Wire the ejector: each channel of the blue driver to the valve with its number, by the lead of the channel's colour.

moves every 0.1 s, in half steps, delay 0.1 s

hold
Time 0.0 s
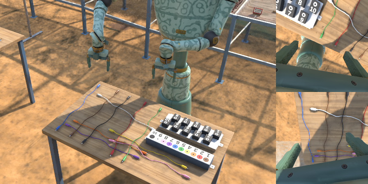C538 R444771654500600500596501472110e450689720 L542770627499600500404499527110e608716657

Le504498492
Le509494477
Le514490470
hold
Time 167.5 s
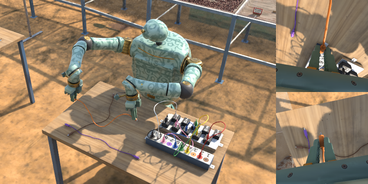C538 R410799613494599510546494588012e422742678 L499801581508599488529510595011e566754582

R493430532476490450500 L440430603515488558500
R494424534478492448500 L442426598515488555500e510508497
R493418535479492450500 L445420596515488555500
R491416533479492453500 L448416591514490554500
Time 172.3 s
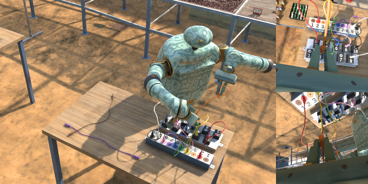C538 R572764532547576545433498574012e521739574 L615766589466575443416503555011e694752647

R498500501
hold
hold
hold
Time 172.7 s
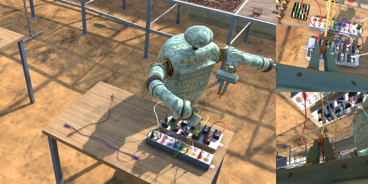C538 R575764532547575546432498573012e524739572 L617766590467575443416503554011e696752649

hold
hold
hold
R496490501503498495500 L491488502495498504500
R493482501508498491500 L483482501491498508500
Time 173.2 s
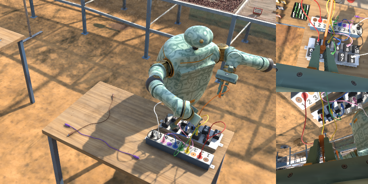C538 R575764532547575546432498573012e524739572 L617766590467575443416503554011e696752649

R490498501508498488500 L478496502489498509500
R489526496508498488500 L476522502489496512500
R491564489507498489500 L480562501491496511500
R497596487505498493500 L488596502494500505500
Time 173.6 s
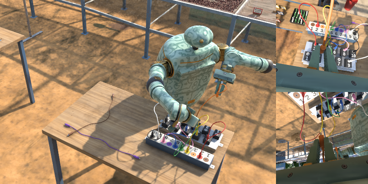C538 R573765531552568551430499572012e525742571 L612766590463568437414501551011e696755648

R500612487 L497612503497500503500
R498616488500500497500 L497616503498500501500e502600512
R498614491 L495614504498500501500
R502608493 L493608501
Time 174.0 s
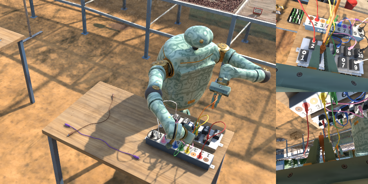C538 R572789528554565554429500571012e524755569 L611790590462565435414500551011e697775650

R512592505500500500500 L492592494
R521574516 L491574486
R527556527 L487552482
R531538534 L485534479
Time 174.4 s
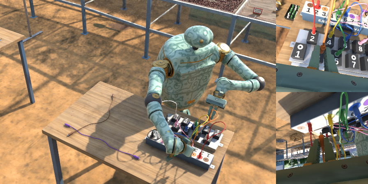C538 R575810529554564554429500571012e523765568 L609810588461565434414500550011e695791653

R527524529 L487522482
R518514519 L493512488498500501500
R508506509502502499500
L500500500
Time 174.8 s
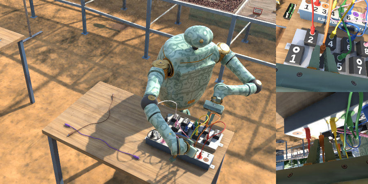C538 R580816535554565554429500571012e519768569 L606816584461564434414500551011e691795652

hold
hold
hold
hold
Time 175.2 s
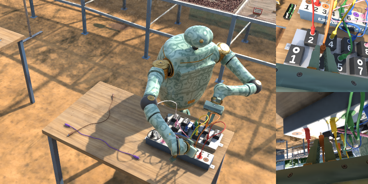C538 R581817535555564554430500571012e519769569 L607816584461564434414500550011e691795652

R500498503
R500500503 L500500500
R500506500 L501508502
R502514499 L501516502
R502518499 L503516500
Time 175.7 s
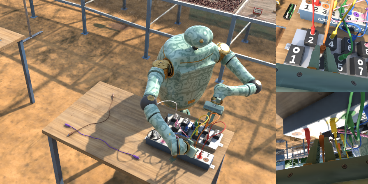C538 R581817535555564554430500571012e519769569 L607817584461564434414500550011e691796652

R500516500 L503514500
R498516501 L500516503
R500518503 L500520503
R500522500 L498522501
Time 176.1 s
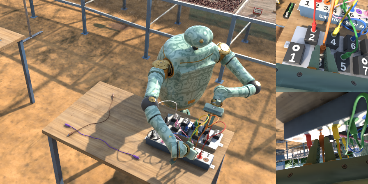C538 R581821535555564554430500571012e520771569 L607821583461564434414500550011e691798654

R500524500 L498526501
R500524500 L500526500
R500526500498498504500 L500526500
R500528500 L500524500506500498500
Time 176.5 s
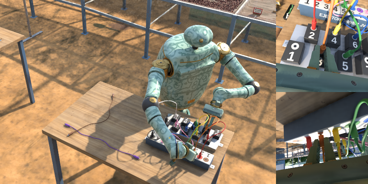C538 R581822535556563554430501572012e521772569 L607823584461562432414500550011e691801655

R500524500 L500526500
R500524500 L500530500
L500528500
R500514500 L500516500
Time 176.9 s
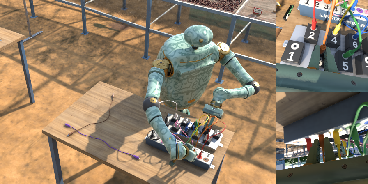C538 R581823535556563554430501571012e522773569 L607823584461561432414501550011e691802656

R500502500 L500504500
R500500500 L500502500
hold
hold
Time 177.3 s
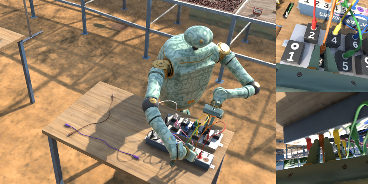C538 R581823535555564554430500571012e521772569 L607823583461564434414500550011e691800655

hold
hold
hold
R500500500500500500510 L500502503502500499532
hold
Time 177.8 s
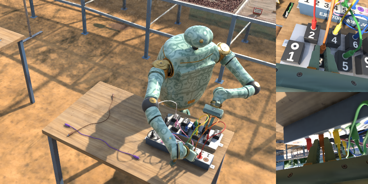C538 R581823535554564554430500571012e521772569 L607823583461564434414500550011e691800654

L500498500
L500498500
R497496500 L501496504
R493492495 L505492509
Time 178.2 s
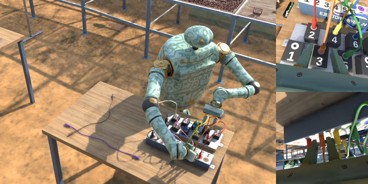C538 R581824535555564554430500571022e521772569 L607823583461565434414500550043e691800654

R486480486 L510482518
R478464480 L514470530
R478444477496498501500 L517462530501498502500
R486422480493496501500 L513458525505494503500
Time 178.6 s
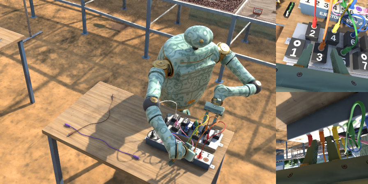C538 R578819532555564554430500571022e522770569 L609819587462565434414500550043e694798656

R497406487490494503500 L507460515511490504500
R510396494484492506500 L500464506518488506500
R520402496477488506500 L496460501525482508500
R529422494472484507500 L494454502530476508500
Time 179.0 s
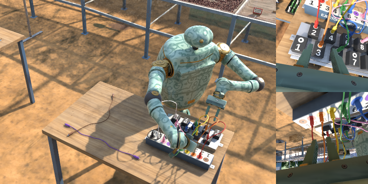C538 R577799528551570551427504568022e523759568 L611811591464569437411493544043e695791653

R538452489464480510500 L491440502539468512500
R546486483455478512500 L485426504547462516500
R552510478451474513500 L479414510551458517500
R553522474448474512500 L476408512552458519500
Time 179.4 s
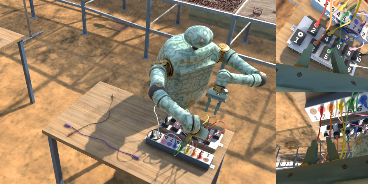C538 R585789526538585536417515554022e529749569 L609798591470582451405476518043e690773644

R552534475452476511500 L476414515548462517500
R545550476461480509500 L476426515541468515500
R531558481471486506500 L481446511530476511500
R519552489481492503500 L487468506518486506500
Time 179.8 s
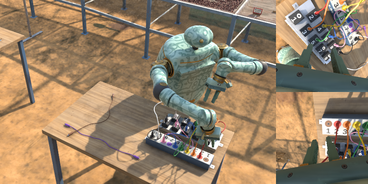C538 R596796520526596510407521531022e534749569 L604780594470592474409465479043e682749640

R509536495491496502500 L494484505508494504500
R503514500497498500500
L501498502
hold
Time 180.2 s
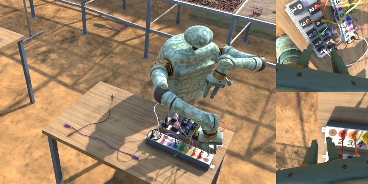C538 R599804518524597503406522525022e535752568 L602775595469593480412464470043e680744639

L498500501
hold
hold
B499499495
B498497487
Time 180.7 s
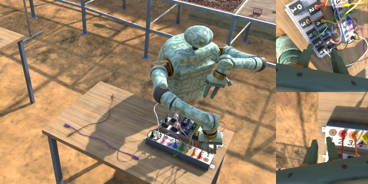C538 R599804518524597503406522525022e535752568 L602775595469593480412464470043e680745639

B496495478
B494493468
B492492460
B490490452
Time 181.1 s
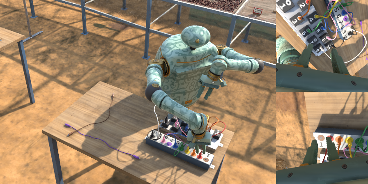C538 R581804518524597501408522532022e524752572 L591775594467593483410464478043e674745633

B489489445
B488487438
B486486432
B485485428
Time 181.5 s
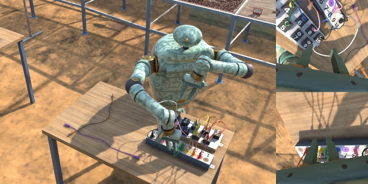C538 R544804522524597497415522548022e498752584 L566775595465593489407464494043e656745620

B485485424
B484485421
B484484420
B484484420
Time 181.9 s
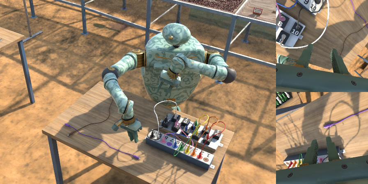C538 R494804538522597491429522566022e465752609 L534775604463593497408464516043e627745608

B484484421
B484484422
R501498502 B485485426
B486486430
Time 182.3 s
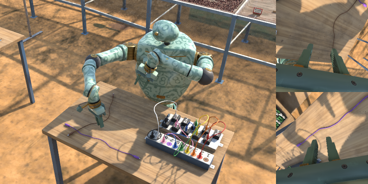C538 R450804566520597486447523582022e438752642 L503775621464593506414464537043e595745602

B487486434
B488487440
B489489447
B491491454
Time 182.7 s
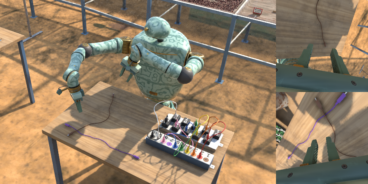C538 R419804596517597482464523590022e422752673 L482775639465593513423464553043e568745603

B493493463
B494494471
B496496480
B498498490
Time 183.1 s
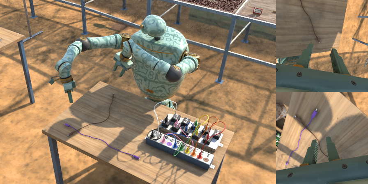C538 R405804614515597481473523594022e416752694 L473775650467593517429464561043e552745606

hold
hold
hold
hold
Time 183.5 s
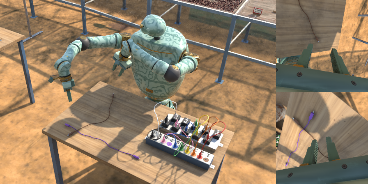C538 R404804616514597481474523594022e415752696 L472775651467593517430464562043e550745606

R501508492498496507522 L501516507505494496500
R502518480496492514500 L500538513512488490500
R502534465492488525500 L498564523521480482500
R500544450490482535500 L496586532529472476500
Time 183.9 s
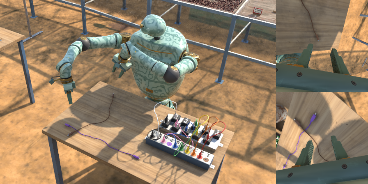C538 R404807613508597479469522592044e416753695 L472781653471593521424464555043e549746606

R502548441488478542500 L494598539534466472500
R506548432488476544500 L491604542537462469500
R508546428487476547500 L488604544538462468500e473580512
R507542424486476548500 L484602547538462468500e473586517
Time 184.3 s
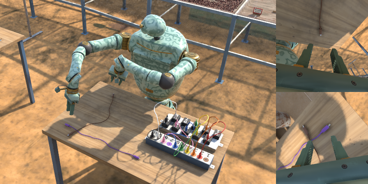C538 R405818599482594471448516584044e419757688 L470803662484590540406474524043e544758607

R511538426484476547500 L480594545537464469500e477582522
R513530432486478543500 L479586541534466472500
R512520446489484533500 L484564531526474478500
R509512464492488522500 L488540520517482486500
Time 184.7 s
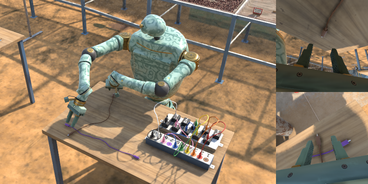C538 R407825584460581458431504572044e427762678 L466823671492580560400495493043e538776612

R504504483496494511500 L493518511508490494500
R502500496498498504500 L498504504
hold
R501500502
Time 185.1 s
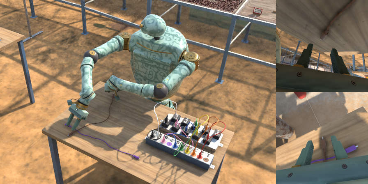C538 R408827580455577454428500570044e431764675 L464827673492577564401500487043e537781614

hold
hold
R500512500500502500477 L501510502500500500481
R500528500 L501524502
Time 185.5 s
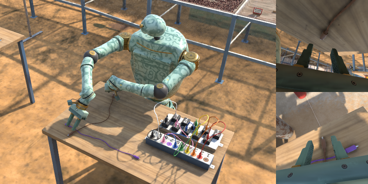C538 R408827580455577454428500570044e431764675 L464827673492577564401500487041e537781614

R502542499500502500500 L501538502500502500500
R502548499500502500500 L501544502
R502536499 L501536502
R501520502 L501522502
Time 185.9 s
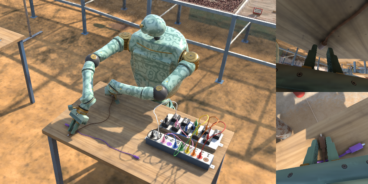C538 R408837580455577455429500571021e433770673 L464835673492577564401500488024e537786616

R503508500 L501508502
R501502502
hold
hold
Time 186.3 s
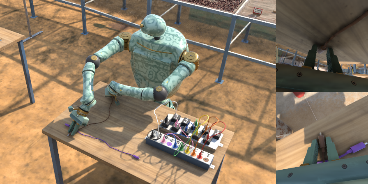C538 R408838580454576455429500571021e434772673 L464837673492577564401500488024e537787616

R501502502500500500480 L501502502500500500475
hold
hold
hold
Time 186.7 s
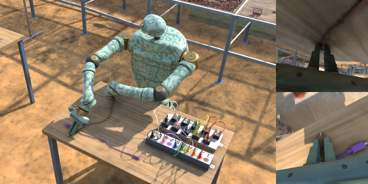C538 R408838580454576454430500571012e433772673 L464837673492577564401500488012e538787616

R501498502 L500498500
R503490503 L502490499
R504474507500502497500 L502474496498502501500
R502454514500504494500 L502454490497504503500
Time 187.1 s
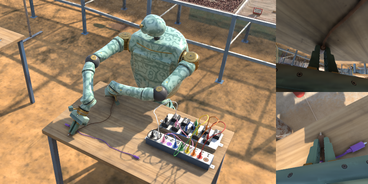C538 R408837580455577455430500571012e433771673 L465836673492577564401500488011e538787616

R497446534503508487500 L504444483491512508500
R488446557506514476500 L506444479481522518500
R479448578507520465500 L507444474473530527500
R475450594508524457500 L504446468469538534500
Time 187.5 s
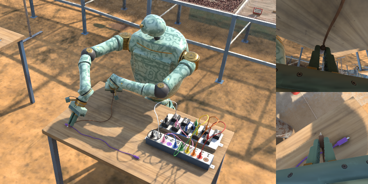C538 R406826589461583460436507577012e426763680 L465824669491582557401489501011e538779613

R474448603509528451500 L502446465466542537500
R475446604510528450500 L499444467464542535500
R480442600510528450500 L496440467464542535500
R482436596510528450500 L493436470464544538500
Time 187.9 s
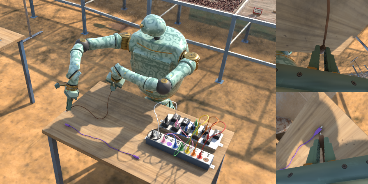C538 R401814611486594470458522588012e414756697 L466812661481591538413467536011e541769609

R482430594512528449500 L490432469464542538500
R482426591512528449500 L488428473464542538500
R482422588510528450500 L485424476464542538500
R483418585509528451500 L485422479466542537500e510486494
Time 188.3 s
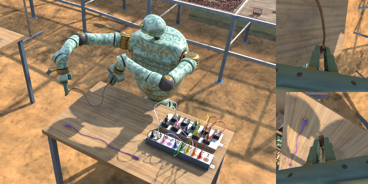C538 R397799631517596476487526596012e409752711 L463797655464591522442460571011e544762607

R481414581509528451500 L484420484466540537500e509490495
R480412576510528453500 L484418487466540537500e509490495
R478410570511526454500 L485416489466538534500e509488495
R479412565510524455500 L488420495469536531500e503494497
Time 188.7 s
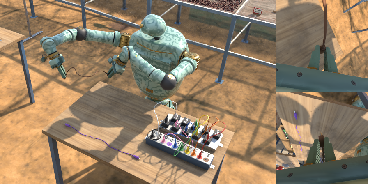C538 R393781648544586475516519597012e408747720 L460779651444582513478471593011e546759606

R481424552506520464500 L490432498473530527500
R487444537505516475500 L492452499483522520500
R494466521503508485500 L496470501490514513500
R498488507502502493500
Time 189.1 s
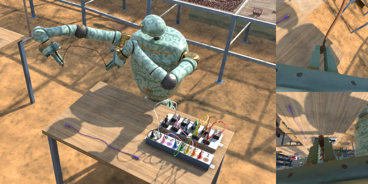C538 R389766658560575471533510594012e409743720 L457766650433573512502486599011e547758605

R498496501
hold
hold
hold
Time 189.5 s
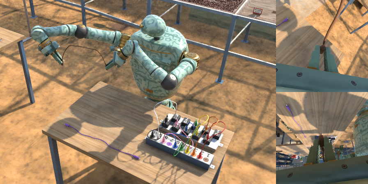C538 R389766658561574472533508594012e410742718 L457765650432572512503486599011e547758605

hold
R501500502
hold
B501501503
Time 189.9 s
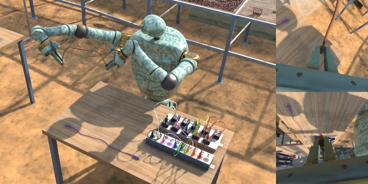C538 R389766658561574472533508594012e410742718 L457765650432572512503486599011e547758605

B502502510
B504504518
B505506526
B507508534
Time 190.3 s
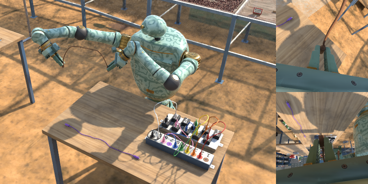C538 R392766651563574474530509595012e410742713 L461765645431572509499486599011e551758604

B509510542
B510512549
B511513556
B512515561
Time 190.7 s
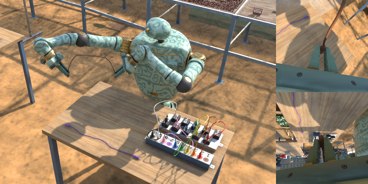C538 R405766624565574483516508598012e415742691 L474766628431572500486486598011e568758600

B513516566
B514517571
B515518575
B515519577
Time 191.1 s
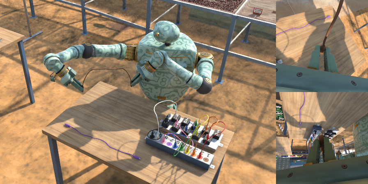C538 R432766588568574497495508600012e427742656 L499766607432572486466486593011e595758598

B515520580
B515520581
B516520581
B516519581
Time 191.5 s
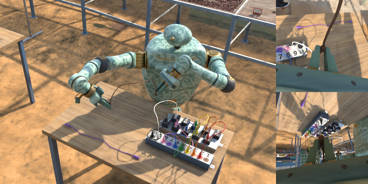C538 R473766554566574514471508595012e452742619 L534766588438572470444486582011e628758604

B516519581
B515519578
B515519575
B514517571
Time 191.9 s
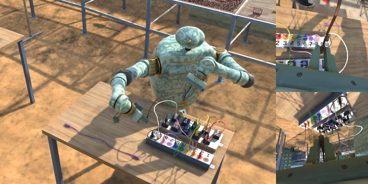C538 R521766531561574529449508586012e484742589 L571766579447572456426486566011e659758617

L500498503 B513516567
B512515561
B511513556
B510511549
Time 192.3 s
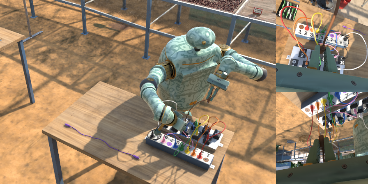C538 R563766522554574541433508574012e517742570 L603765578457572446415486550011e683758634

B509510542
B507509535
B505507527
B504504519
